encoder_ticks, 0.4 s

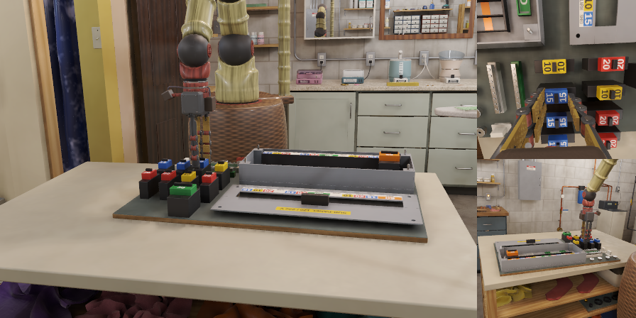R joints 18 21 30 92 0 37 -85, 574 -176 86, 0 0 -100, 92 -39 0, 39. Torso joints 277. Camera 1852 -234 410, -96 12 -25, 13 99 -3
2253,2285,2385,3093,2048,2472,1079,39,277

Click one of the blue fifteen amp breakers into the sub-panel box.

2219,2219,2351,3112,2048,2553,1113,30,277
